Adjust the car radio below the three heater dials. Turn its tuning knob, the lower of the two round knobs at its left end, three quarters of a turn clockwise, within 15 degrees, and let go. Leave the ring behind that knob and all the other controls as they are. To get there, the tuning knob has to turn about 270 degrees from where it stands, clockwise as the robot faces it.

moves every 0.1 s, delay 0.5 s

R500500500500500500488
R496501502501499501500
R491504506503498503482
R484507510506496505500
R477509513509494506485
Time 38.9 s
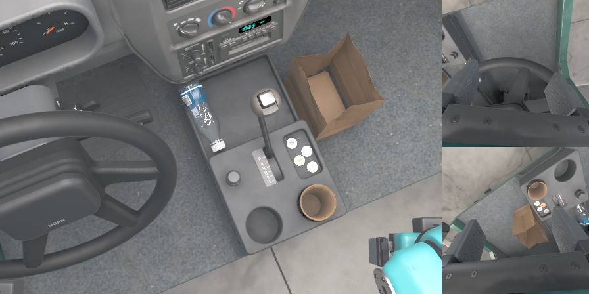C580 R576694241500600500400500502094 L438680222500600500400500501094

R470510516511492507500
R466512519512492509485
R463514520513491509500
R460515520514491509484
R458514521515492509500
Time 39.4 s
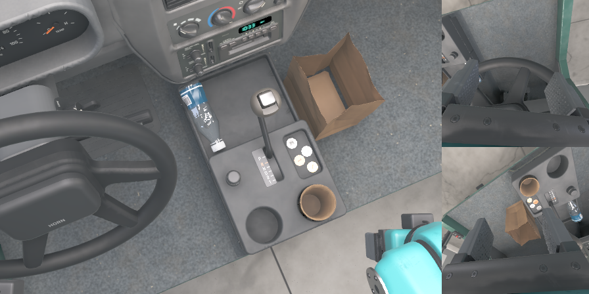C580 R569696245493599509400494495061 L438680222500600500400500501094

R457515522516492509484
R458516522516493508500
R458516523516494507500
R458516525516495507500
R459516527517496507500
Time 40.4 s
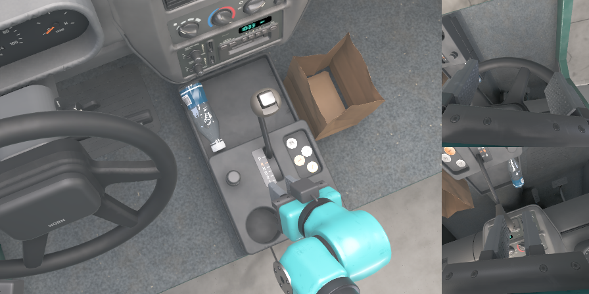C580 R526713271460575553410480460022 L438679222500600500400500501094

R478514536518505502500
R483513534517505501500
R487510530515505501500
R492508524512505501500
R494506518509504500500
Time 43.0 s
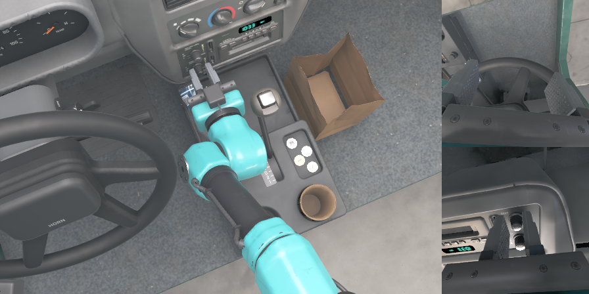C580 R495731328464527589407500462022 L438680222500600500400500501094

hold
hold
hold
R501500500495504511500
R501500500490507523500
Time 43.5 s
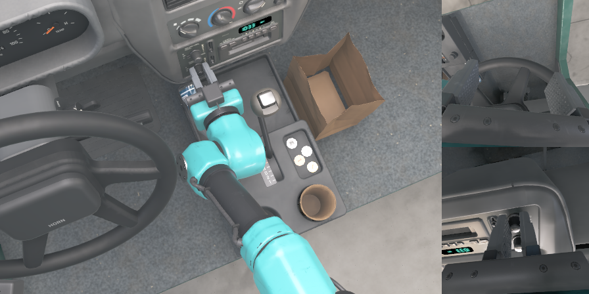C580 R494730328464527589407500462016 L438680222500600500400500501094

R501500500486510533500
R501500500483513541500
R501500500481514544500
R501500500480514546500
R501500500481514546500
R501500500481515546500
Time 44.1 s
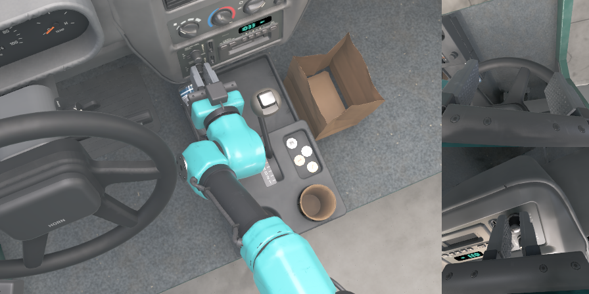C580 R494730328464527589409467473016 L438680222500600500400500501094

R501500500480515546500
R501500500481514545500
R501500500481514544500
R501500500481514546500
R501500500481514545500
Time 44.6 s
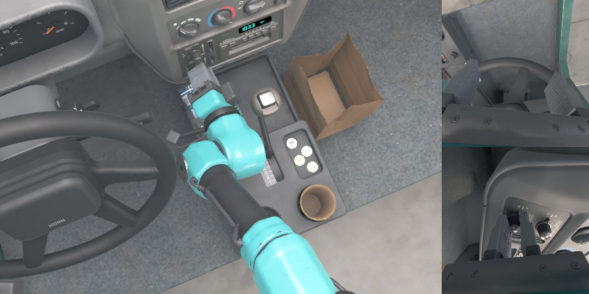C580 R494730328464527589466407514016 L438680222500600500400500501094

R501500500481514545500
R501500500481514545500
R501500500481514543500
R501500500484512537500
R501500500488509529500
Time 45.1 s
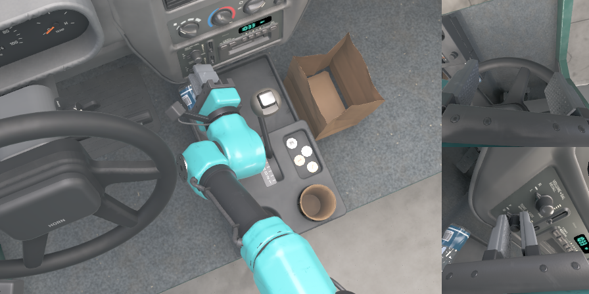C580 R494730328464527589553427543016 L438680222500600500400500501094

R501500500492506519500
R501500500496504510510
R501500500498502504506
hold
hold
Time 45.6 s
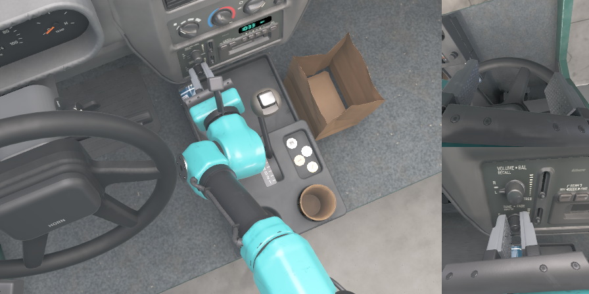C580 R494730328464527589592497538016 L438680222500600500400500501094

R500500500501499498500
R500500500505496489500
R500500500509493478500
R500500500513491469500
R500500500516489464500
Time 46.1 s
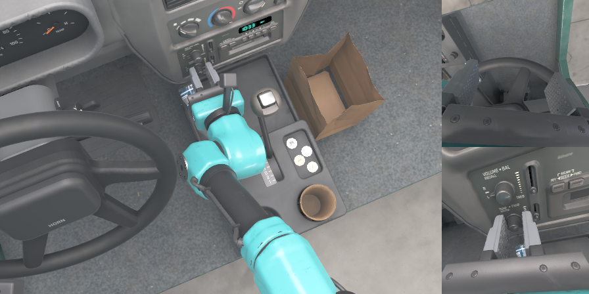C580 R495730328464527589593508535022 L438680222500600500400500501094

R500500500516488462500
R500500500516488461500
R500500500516488462500
R500500500516488463500
R500500500514490467500
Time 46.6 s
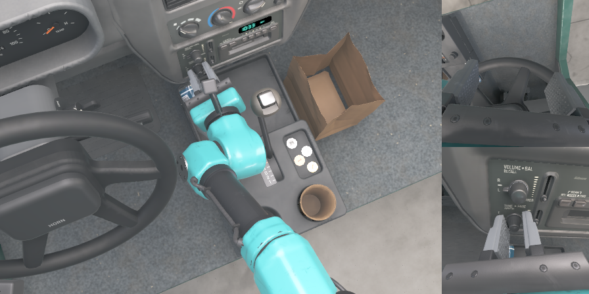C580 R495730328464527589581461544022 L438680222500600500400500501094

R500500500512492472500
R500500500508494481500
R500500500505496490500
R500500500502499496500
hold
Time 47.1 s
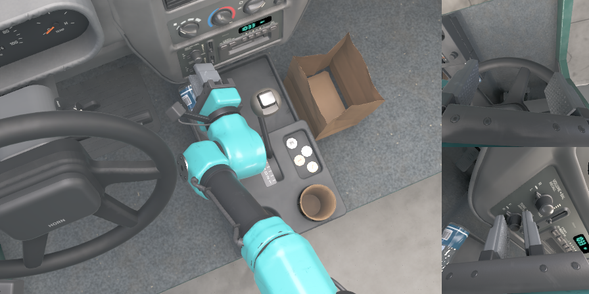C580 R495730328464527589523410536022 L438680222500600500400500501094

R500500500500500500500
R500500500500500500487
hold
hold
hold
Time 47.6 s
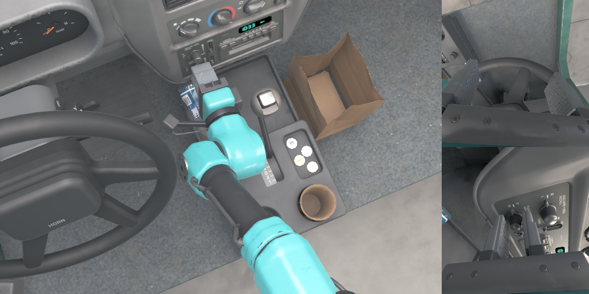C580 R495730328464527589502404530022 L438680222500600500400500501094

R500500500499500502500
R500500500495503512493
R500500500490507524500
R500500500486510533500
R500500500484512538500
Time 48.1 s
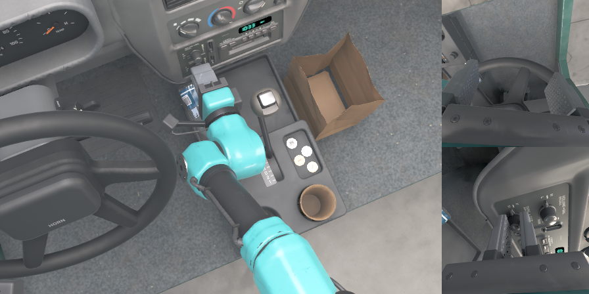C580 R495730328464527589502404530015 L438680222500600500400500501094

R500500501483513540500
R500500501483513541500
R500500501483513541500
R501499501483513540500
R501499501486511534500
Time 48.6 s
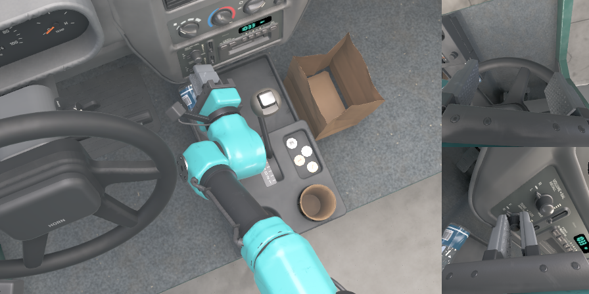C580 R494731328464527589550425543015 L438680222500600500400500501094

R501499501489508526500
R501499501494505514500
hold
hold
R501499501501500500510
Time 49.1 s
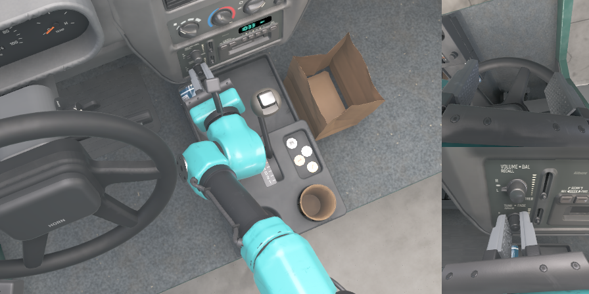C580 R494731328464527589592494539015 L438680222500600500400500501094

R501499501501500500506
hold
hold
R500500499
R502499494
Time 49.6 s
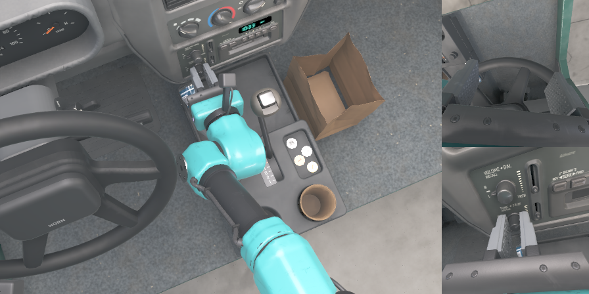C580 R494731328463527589593508536016 L438680222500600500400500501094

R506496487
R510492478
R513491470499500500513
R515488465
R516487463500500500522
R514487466
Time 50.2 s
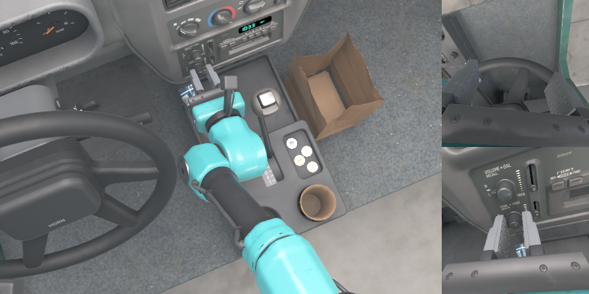C580 R496730325464527589593507536021 L438680222500600500400500501094

R511488474
R506492485
hold
hold
R500500500
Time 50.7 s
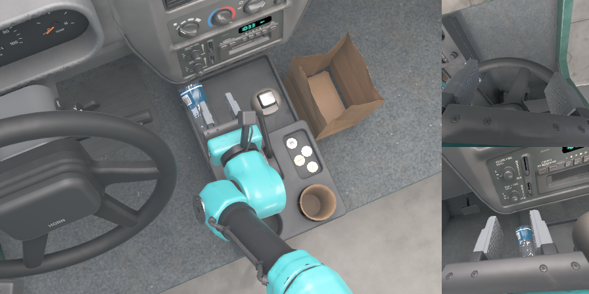C580 R503723307464527589593508535044 L438680223500600500400500501094

hold
hold
hold
hold
hold
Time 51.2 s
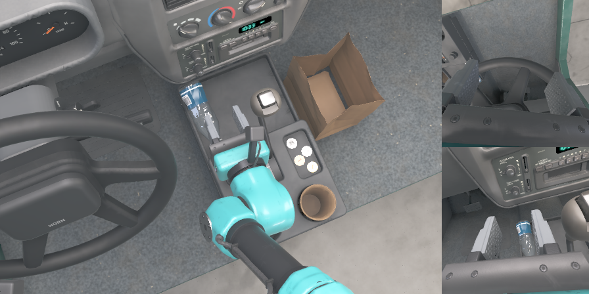C580 R505721303464527589593508536044 L438680222500600500400500501094

hold
hold
hold
hold
hold
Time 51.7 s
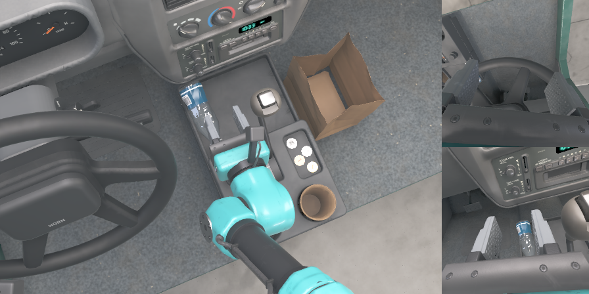C580 R505721303464527589593508536044 L438680222500600500400500501094

done
